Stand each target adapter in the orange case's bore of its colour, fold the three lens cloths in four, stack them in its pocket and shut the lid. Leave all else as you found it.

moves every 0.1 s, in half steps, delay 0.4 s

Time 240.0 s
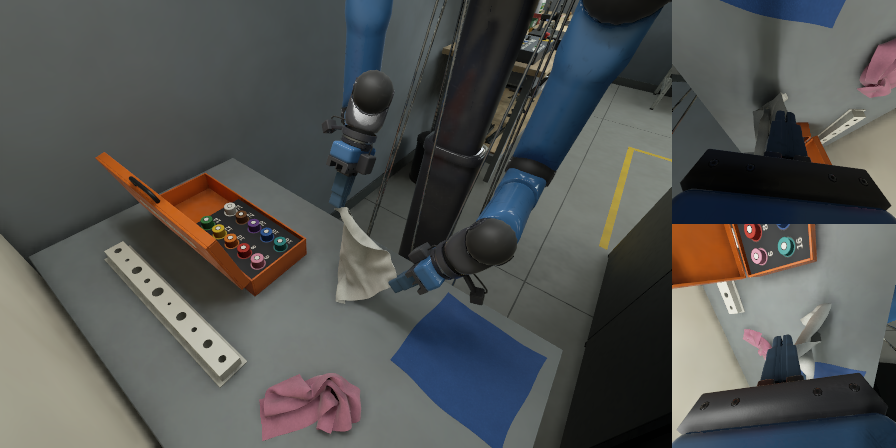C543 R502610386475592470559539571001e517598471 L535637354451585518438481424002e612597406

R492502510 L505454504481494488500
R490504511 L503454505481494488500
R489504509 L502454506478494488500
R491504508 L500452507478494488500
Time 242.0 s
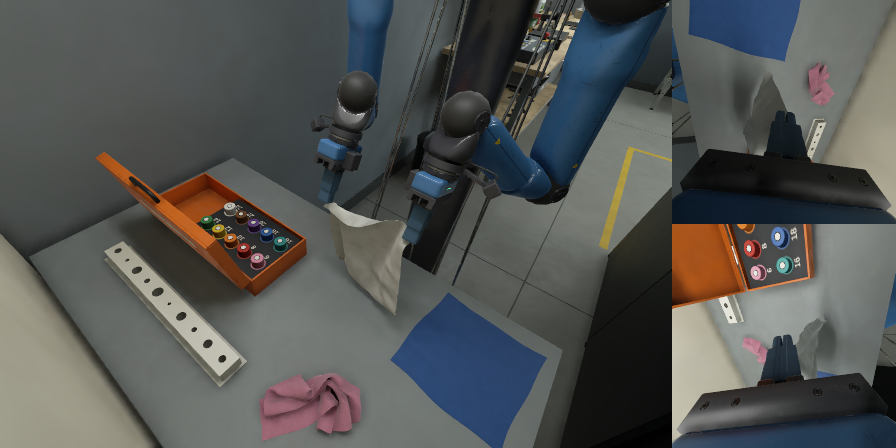C543 R496612392475592471559538571001e520597478 L537607358476593471441462429002e614598395

hold
hold
hold
hold
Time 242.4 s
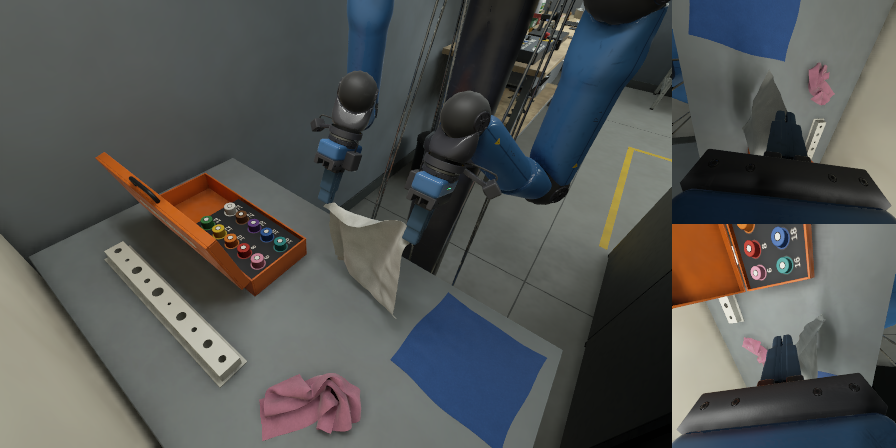C543 R496612392475592471559538571001e520597478 L537607358476593471441462429002e614598395

hold
hold
hold
hold
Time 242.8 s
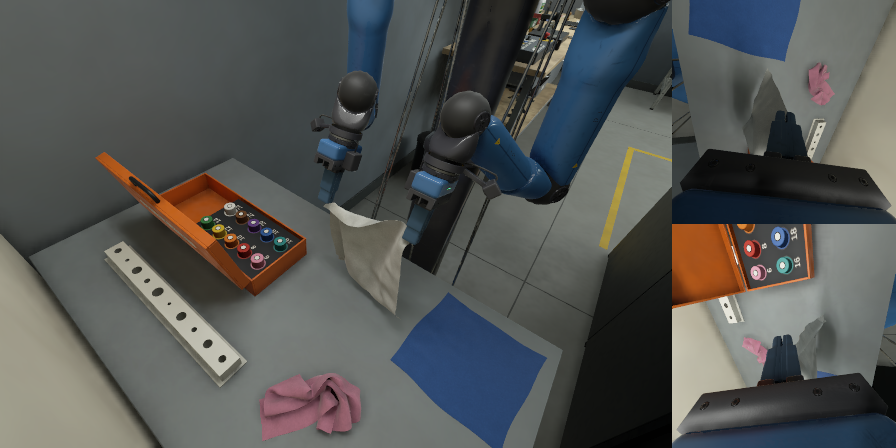C543 R496612392475592471559538571001e520597478 L537607358476593471441462429002e614598395

hold
hold
hold
R462510455 L462510455
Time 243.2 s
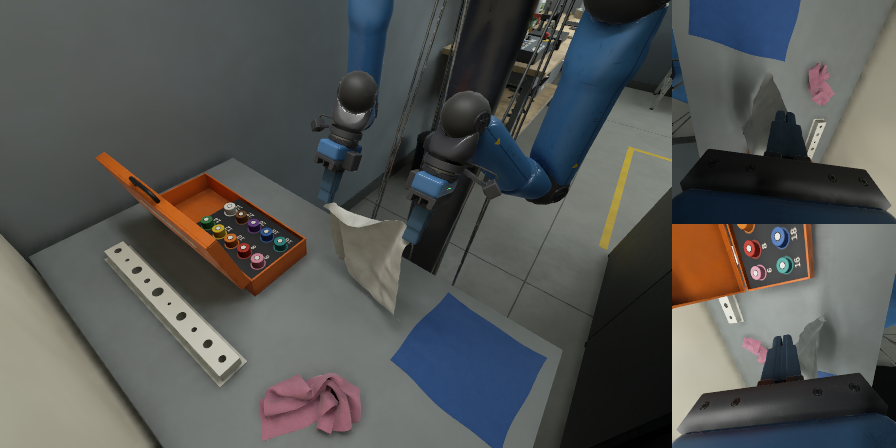C543 R496612392475592471559538571001e520597478 L537607358476593471441462429002e614598395

R432518418 L432518418
R446512437 L448512433
R485502484 L486504481
R537488543 L535490544
R572478585 L570478586
R555482569 L557482568
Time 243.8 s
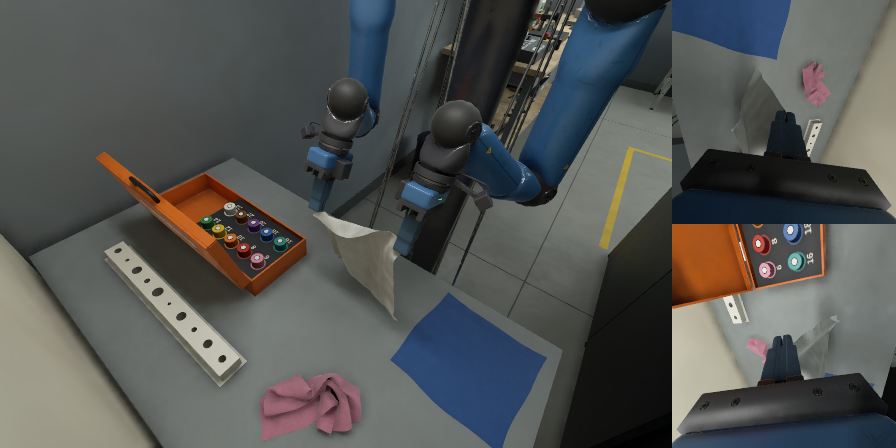C543 R487615381476593471559538571001e519599466 L528610347476593471441463429002e603599392

R514494519 L517494520
R463512452 L462512455
R426524409 L425522410
R439518430 L442516427
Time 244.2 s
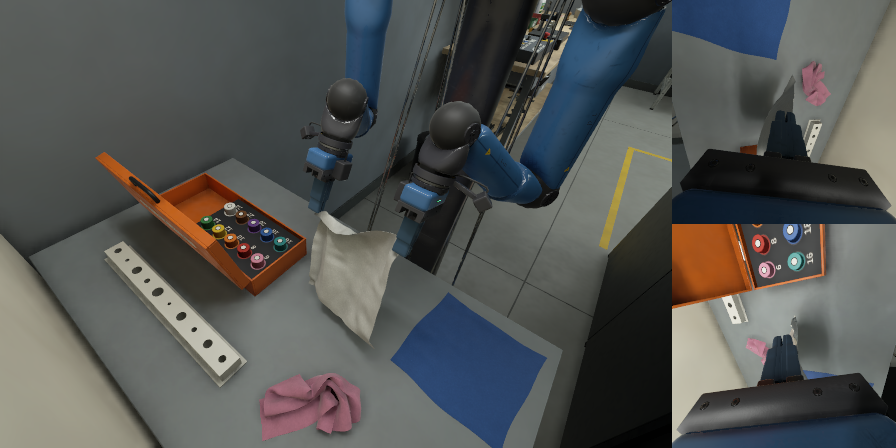C543 R496612392475592471559539571001e520597478 L537607358475592470441461429002e614598395

R484504482 L486504481
R543486549 L541488550
R576474591498500501500 L575476592
R558480573 L559480571
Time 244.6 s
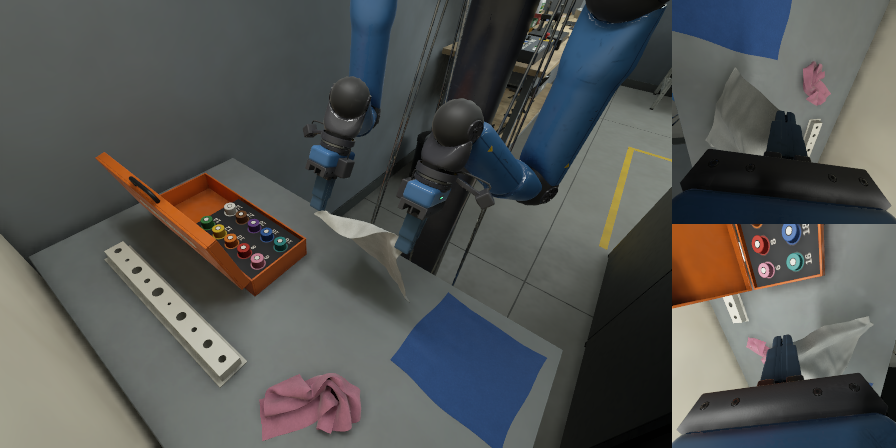C543 R487615381475593471559538571001e519599465 L528610347476593471441463429002e603599392

R520494528 L522492524
hold
hold
L492504491
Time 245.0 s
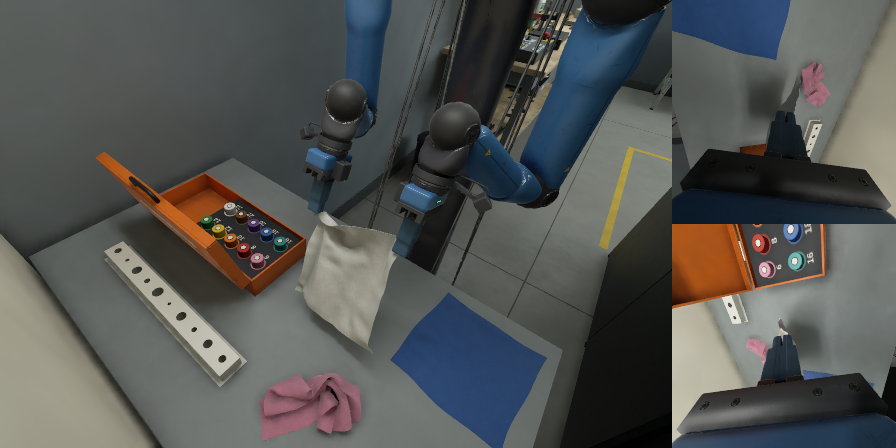C543 R495612391476593471559538571001e520597477 L536607357476592470441462429002e614598395

hold
R507496507
hold
R505498504 L503498505
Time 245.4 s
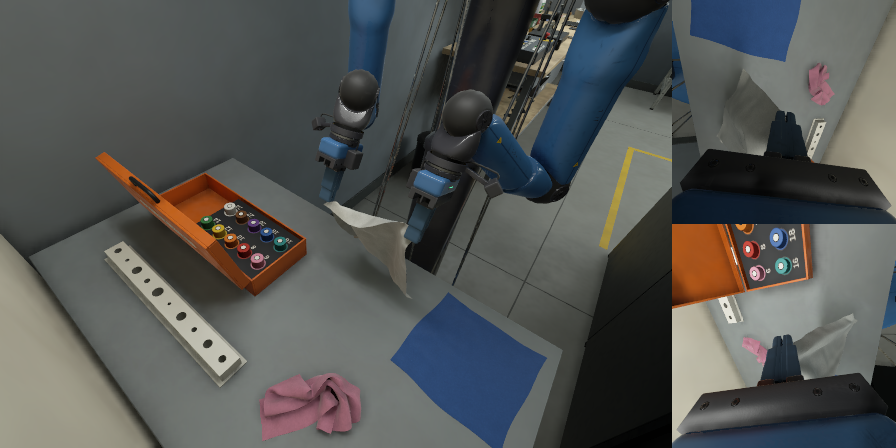C543 R496613391476593471559538571001e520597478 L537608357476593471441463429002e614598395

R501498502 L499500503
R500498500 L501500502
R503500501 L502498503
R505500504
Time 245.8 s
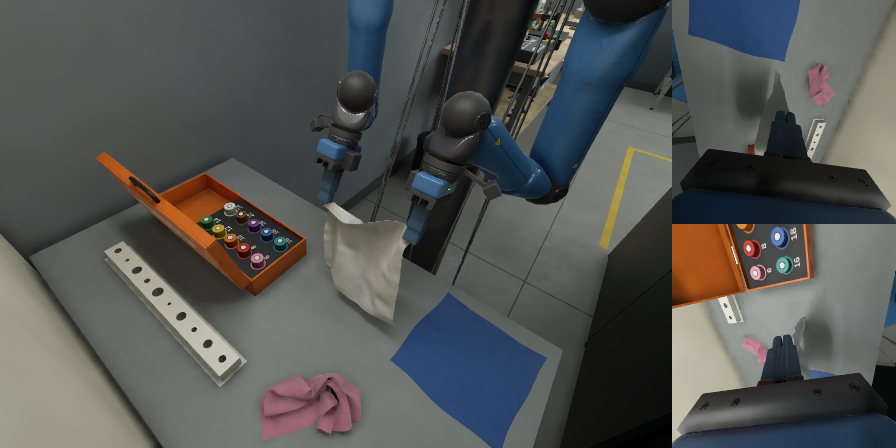C543 R497612393475592471559538571001e520597478 L538607359476592471441462429002e615598395

hold
hold
R500498500
hold
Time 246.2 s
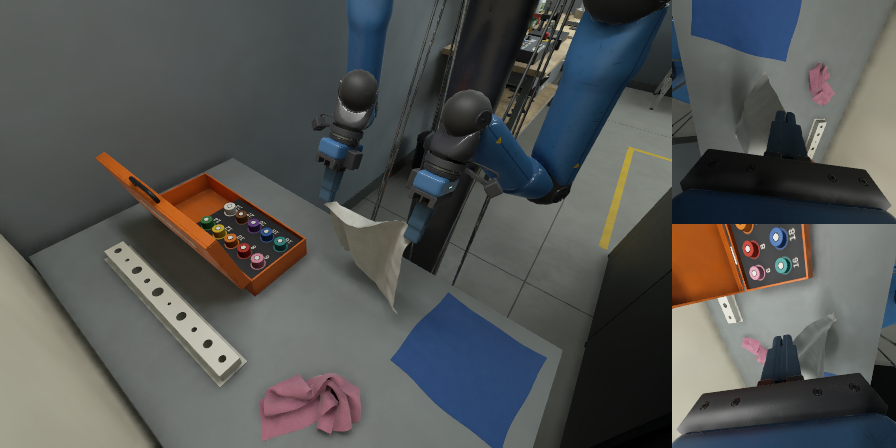C543 R497612392476593471559538571001e519597479 L538607359476593471441462429002e615597395

hold
hold
hold
hold
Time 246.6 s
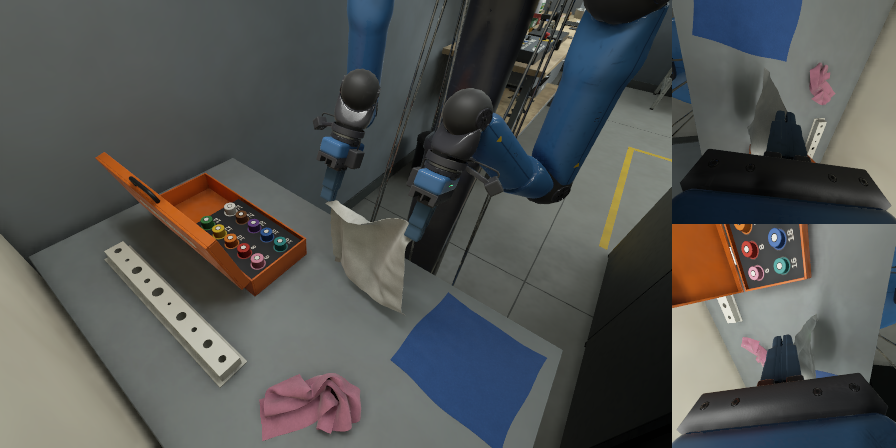C543 R497612393476593471559538571001e519597479 L538607359476593471441462429002e615597395

hold
hold
hold
hold
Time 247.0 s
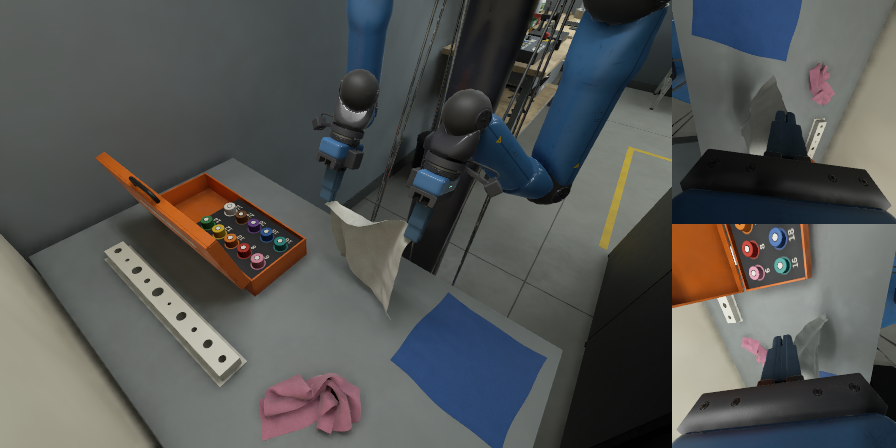C543 R497612393476593471559538571001e519597479 L538607359476593471441462429002e615597395

hold
hold
hold
hold
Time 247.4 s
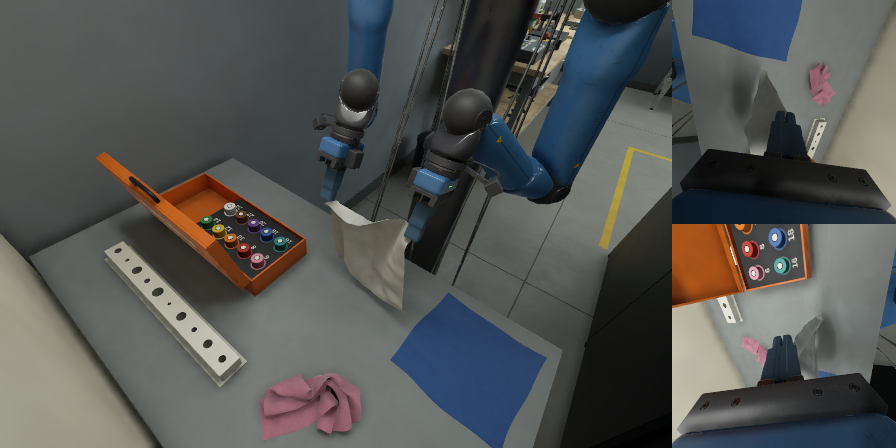C543 R497612393476593471559538571001e519597479 L538607359476593471441462429002e615597395

hold
hold
hold
hold
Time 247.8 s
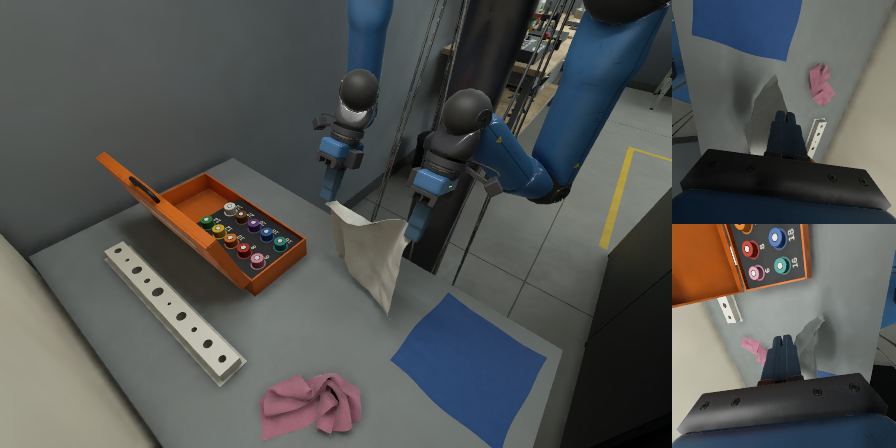C543 R497612393476593471559538571001e519597479 L538607359476593471441462429002e615597395

hold
hold
hold
hold
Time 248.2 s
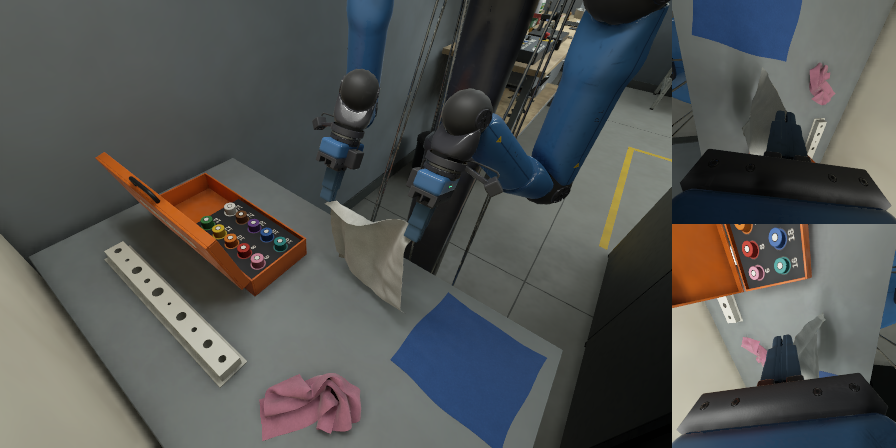C543 R497612393476593471559538571001e519597479 L538607359476593471441462429002e615597395

hold
hold
hold
hold
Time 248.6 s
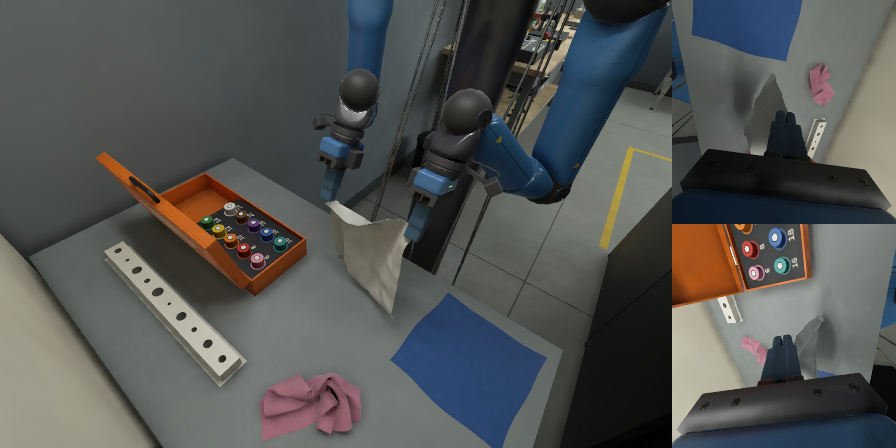C543 R497612393476593471559538571001e519597479 L538607359476593471441462429002e615597395

hold
hold
hold
hold
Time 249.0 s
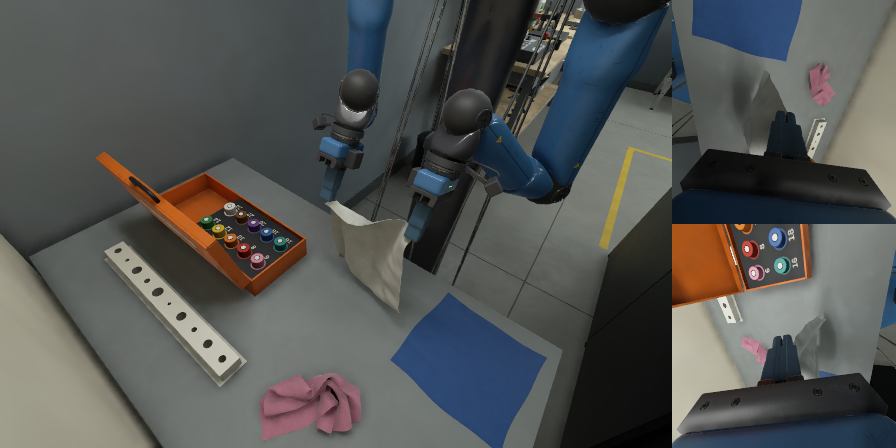C543 R497612393476593471559538571001e519597479 L538607359476593471441462429002e615597395

hold
hold
hold
hold
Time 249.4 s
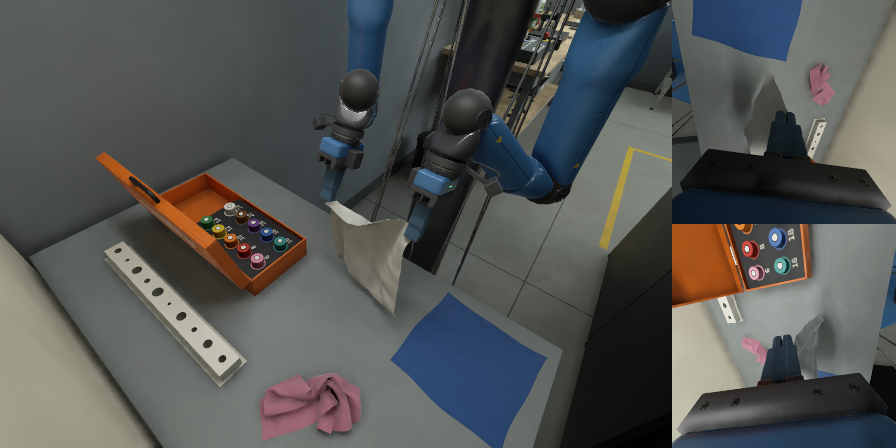C543 R497612393476593471559538571001e519597479 L538607359476593471441462429002e615597395

hold
hold
hold
hold
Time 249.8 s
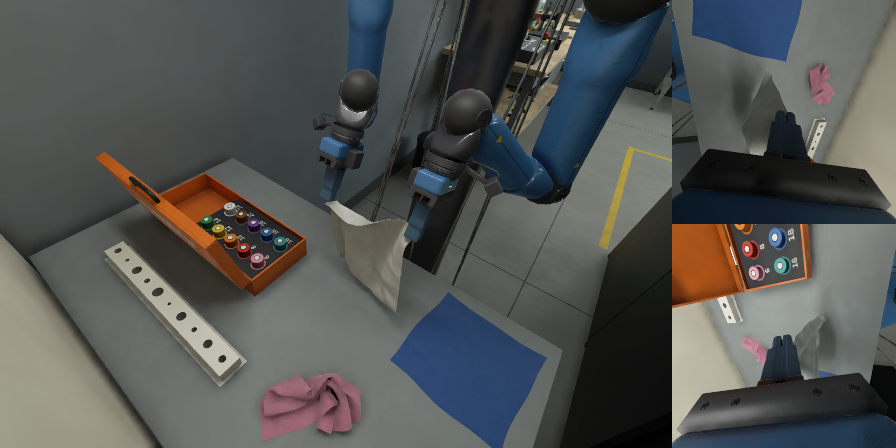C543 R497612393476593471559538571001e519597479 L538607359476593471441462429002e615597395

hold
hold
hold
hold
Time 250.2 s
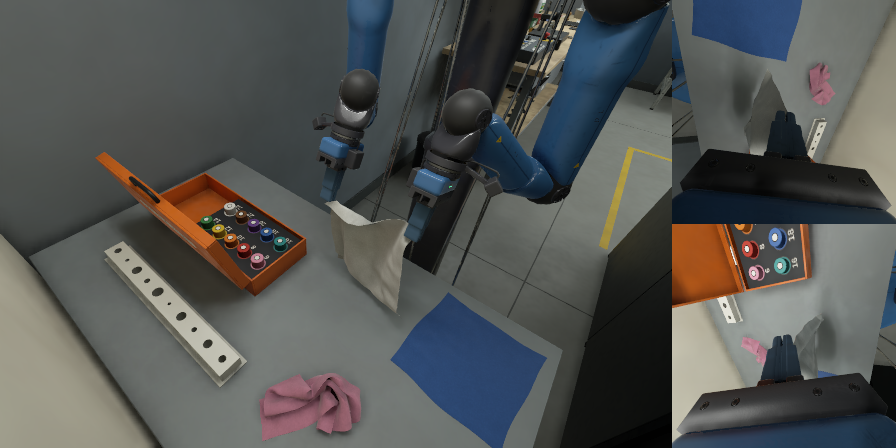C543 R497612393476593471559538571001e519597479 L538607359476593471441462429002e615597395

hold
hold
hold
hold
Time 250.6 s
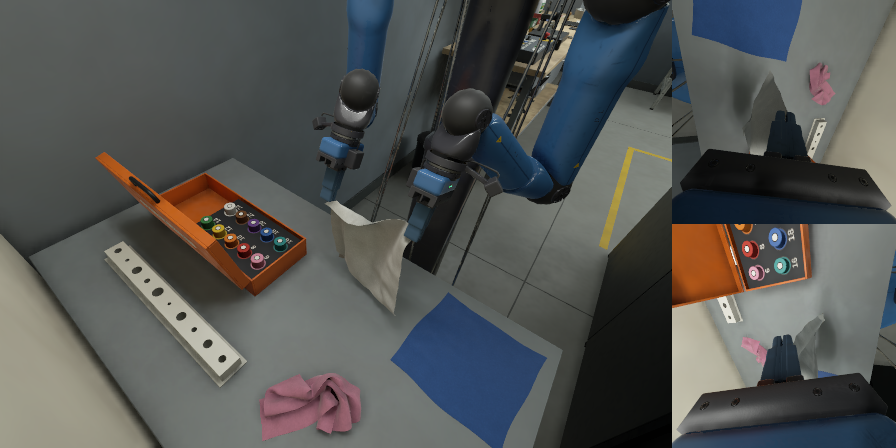C543 R497612393476593471559538571001e519597479 L538607359476593471441462429002e615597395

hold
hold
hold
L500502500
